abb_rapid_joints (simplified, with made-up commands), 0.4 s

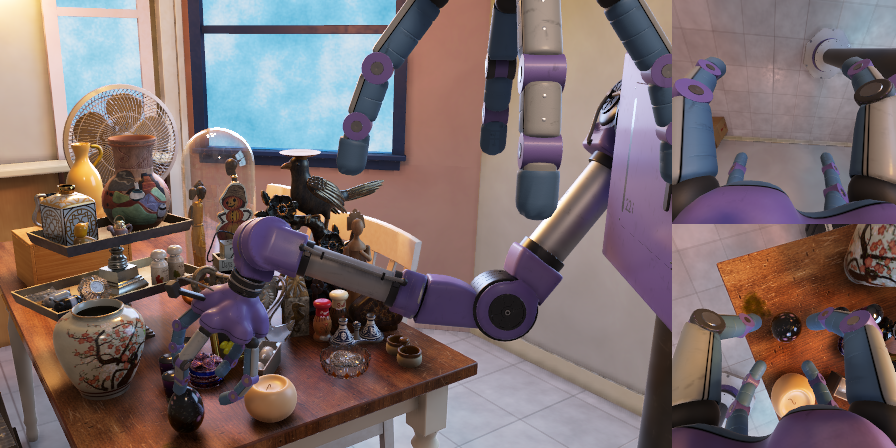R joints 29 -10 79 23 -100 145, 749 -167 112, 42 4 -91, -33 -92 -19, 92, tips 0 -56 179, 55 0 179, 0 55 179, -55 0 179. L joints 24 145 123 -65 104 -104, 329 364 593, 0 0 -100, 0 -100 0, 195, tips 0 110 179, 110 0 179, 0 -110 179, -110 0 179. Camera 393 825 666, 12 -96 -26, -99 -12 0
T_ROB_R: MoveAbsJ [29.2,-9.6,78.7,23.3,-99.9,145.0], v10, fine, tool0;
T_ROB_R: g_MoveTo 91.6;
T_ROB_R: Set_thumb [0.0,-55.8,179.1];
T_ROB_R: Set_index [55.4,0.0,179.1];
T_ROB_R: Set_middle [0.0,55.4,179.1];
T_ROB_R: Set_ring [-55.5,0.0,179.1];
T_ROB_L: MoveAbsJ [24.2,144.7,123.2,-64.6,104.3,-104.3], v10, fine, tool0;
T_ROB_L: g_MoveTo 195.4;
T_ROB_L: Set_thumb [0.0,109.8,178.8];
T_ROB_L: Set_index [109.9,0.0,178.8];
T_ROB_L: Set_middle [0.0,-109.9,178.8];
T_ROB_L: Set_ring [-109.9,0.0,178.8];

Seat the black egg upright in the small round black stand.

T_ROB_R: MoveAbsJ [29.7,-9.1,74.9,21.7,-94.9,143.1], v60, fine, tool0;
T_ROB_R: g_MoveTo 92.0;
T_ROB_R: Set_thumb [0.0,-56.0,179.3];
T_ROB_R: Set_index [56.0,0.0,179.4];
T_ROB_R: Set_middle [0.0,56.0,179.4];
T_ROB_R: Set_ring [-56.0,0.0,179.4];
